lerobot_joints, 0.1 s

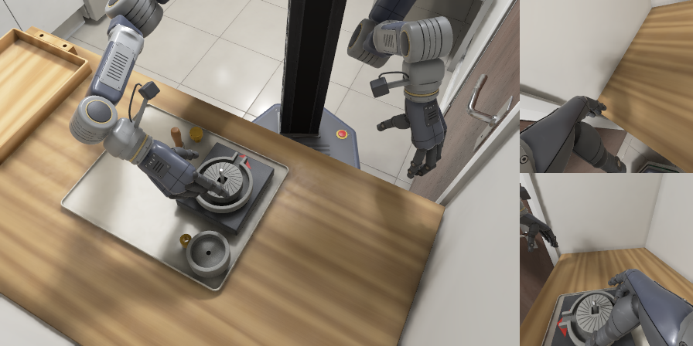R joints 52 62 -65 52 108 -81 -35, 551 -261 107, -30 54 -79, 81 58 9, 73, tips 16 -14 122, 15 103 125, 6 44 74, -10 40 66, -22 39 59. L joints -40 36 31 101 -33 -108 28, 488 120 114, -16 -18 -97, -82 -52 23, 96, tips 15 11 123, 21 -104 125, 4 -104 126, -13 -105 122, -28 -103 103. Torso joints 643. Base. Camera 965 -159 834, -50 0 -87, -1 100 1
{"right_j1.pos": 52.3, "right_j2.pos": 62.3, "right_j3.pos": -64.8, "right_j4.pos": 52.4, "right_j5.pos": 107.6, "right_j6.pos": -81.4, "right_j7.pos": -35.1, "right_grip.pos": 76, "right_thumb_x.pos": 15.8, "right_thumb_y.pos": -14.4, "right_thumb_z.pos": 122.2, "right_index_x.pos": 15.0, "right_index_y.pos": 102.9, "right_index_z.pos": 124.6, "right_middle_x.pos": 6.2, "right_middle_y.pos": 43.7, "right_middle_z.pos": 74.0, "right_ring_x.pos": -9.8, "right_ring_y.pos": 40.4, "right_ring_z.pos": 65.8, "right_little_x.pos": -21.6, "right_little_y.pos": 39.4, "right_little_z.pos": 59.2, "left_j1.pos": -39.5, "left_j2.pos": 36.4, "left_j3.pos": 30.6, "left_j4.pos": 100.8, "left_j5.pos": -33.1, "left_j6.pos": -108.0, "left_j7.pos": 27.6, "left_grip.pos": 100, "left_thumb_x.pos": 15.1, "left_thumb_y.pos": 10.6, "left_thumb_z.pos": 123.2, "left_index_x.pos": 21.3, "left_index_y.pos": -103.9, "left_index_z.pos": 124.8, "left_middle_x.pos": 4.1, "left_middle_y.pos": -104.0, "left_middle_z.pos": 125.7, "left_ring_x.pos": -12.7, "left_ring_y.pos": -104.6, "left_ring_z.pos": 122.0, "left_little_x.pos": -28.2, "left_little_y.pos": -103.1, "left_little_z.pos": 102.9, "t1.pos": 642.7, "forward.pos": 0.0, "left.pos": 0.0, "turn_left.pos": 0.0}

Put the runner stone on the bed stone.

{"right_j1.pos": 60.8, "right_j2.pos": 60.0, "right_j3.pos": -67.9, "right_j4.pos": 67.1, "right_j5.pos": 101.7, "right_j6.pos": -68.3, "right_j7.pos": -16.2, "right_grip.pos": 71, "right_thumb_x.pos": 15.2, "right_thumb_y.pos": -10.6, "right_thumb_z.pos": 123.5, "right_index_x.pos": 15.0, "right_index_y.pos": 103.6, "right_index_z.pos": 124.4, "right_middle_x.pos": 6.2, "right_middle_y.pos": 43.4, "right_middle_z.pos": 74.0, "right_ring_x.pos": -9.9, "right_ring_y.pos": 40.8, "right_ring_z.pos": 65.9, "right_little_x.pos": -21.3, "right_little_y.pos": 39.4, "right_little_z.pos": 59.0, "left_j1.pos": -39.5, "left_j2.pos": 36.4, "left_j3.pos": 30.6, "left_j4.pos": 100.8, "left_j5.pos": -33.1, "left_j6.pos": -108.0, "left_j7.pos": 27.5, "left_grip.pos": 100, "left_thumb_x.pos": 15.0, "left_thumb_y.pos": 10.0, "left_thumb_z.pos": 124.1, "left_index_x.pos": 21.3, "left_index_y.pos": -103.8, "left_index_z.pos": 125.2, "left_middle_x.pos": 4.1, "left_middle_y.pos": -103.8, "left_middle_z.pos": 125.7, "left_ring_x.pos": -12.7, "left_ring_y.pos": -104.4, "left_ring_z.pos": 122.0, "left_little_x.pos": -28.2, "left_little_y.pos": -103.4, "left_little_z.pos": 103.2, "t1.pos": 642.2, "forward.pos": 0.2, "left.pos": 0.1, "turn_left.pos": 0.0}
